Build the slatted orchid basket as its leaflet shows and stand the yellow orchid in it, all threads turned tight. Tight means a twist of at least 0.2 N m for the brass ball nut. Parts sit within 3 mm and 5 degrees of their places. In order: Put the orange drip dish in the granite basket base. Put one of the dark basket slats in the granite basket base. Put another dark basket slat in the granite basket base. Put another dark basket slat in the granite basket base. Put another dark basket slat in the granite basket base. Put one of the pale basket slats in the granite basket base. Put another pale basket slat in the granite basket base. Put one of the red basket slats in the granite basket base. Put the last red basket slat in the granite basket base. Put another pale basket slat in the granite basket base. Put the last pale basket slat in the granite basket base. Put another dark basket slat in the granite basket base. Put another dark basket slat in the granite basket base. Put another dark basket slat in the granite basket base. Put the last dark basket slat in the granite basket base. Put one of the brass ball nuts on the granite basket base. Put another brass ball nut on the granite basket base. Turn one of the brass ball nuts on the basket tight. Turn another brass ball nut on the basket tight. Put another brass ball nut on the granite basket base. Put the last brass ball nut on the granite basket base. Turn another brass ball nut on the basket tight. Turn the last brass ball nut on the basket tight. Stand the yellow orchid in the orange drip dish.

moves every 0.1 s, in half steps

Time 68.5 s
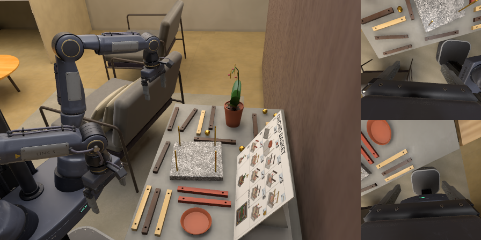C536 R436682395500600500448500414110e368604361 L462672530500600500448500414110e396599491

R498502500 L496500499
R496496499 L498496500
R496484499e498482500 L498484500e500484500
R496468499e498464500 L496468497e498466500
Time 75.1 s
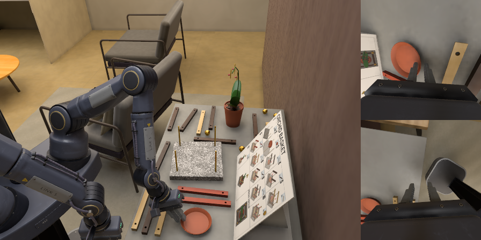C536 R434711370500600500400500497034e387592361 L488734410543590493411544513016e460614454

L498502500
hold
hold
hold
hold
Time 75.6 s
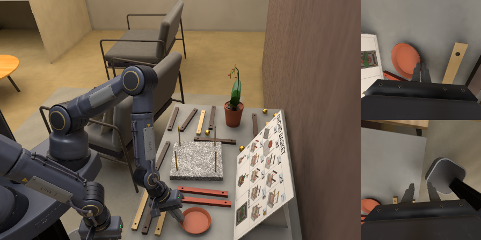C536 R434711370500600500400500497034e387592361 L488734410544590493411544514003e460614454

L498488500
R500502502500502500493 L498470502
R502502511 L499442508
R506502521 L498420520500498498500
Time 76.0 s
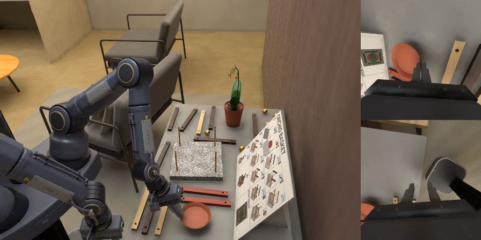C536 R435711371500600500400500498028e387592361 L488725411543590493411544513003e457609456

R515502541500502498500e514506515 L499408549
R524504559500506498500 L500410575502496500500
R534504580500508500500 L502418596
R541504595500510500500 L503428606500496500500
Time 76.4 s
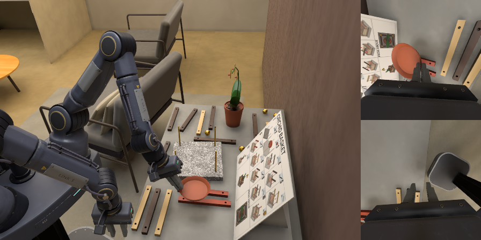C536 R441712385500600500400500502027e392594368 L488706428544590495411544512003e444593471

R544504602502510500500 L505436617500496500500
R544504602502510500500 L502444618500496500500
R544504602500510498500 L502456622500496500500
R542504601500510498500 L503466625500496500500
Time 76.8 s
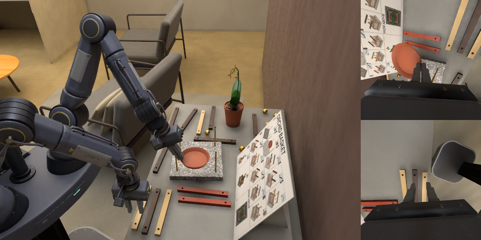C536 R451712408500600500400500510027e399599383 L489695454544590495411544508003e427583487

R543508599500510500500 L503480629502496498500
R540512593500510500500e526542556 L503492625502496498500
R532524577502508498500 L503506616
R523532553502506498500 L503516596
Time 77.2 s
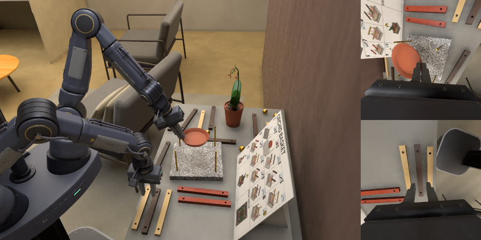C536 R459715425500600500401500516027e405608395 L490693477544590497411544506003e417581494

R513534529500504498500 L499522563
R504526511500502498500 L498524530500498500500
R500514500 L498516510
R498506498 L498506502
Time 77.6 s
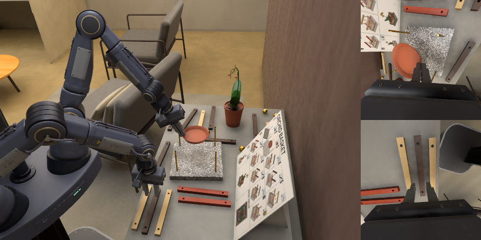C536 R461720428500600501402500518027e407613399 L491697486544590497410544505003e419583497

hold
hold
hold
hold
L497502495
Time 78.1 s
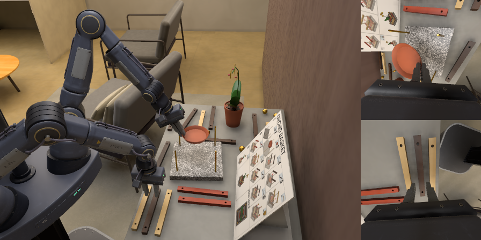C536 R461721429500600501402500518027e407613399 L491697487544590497410544505003e419582497

hold
L497502495
hold
hold
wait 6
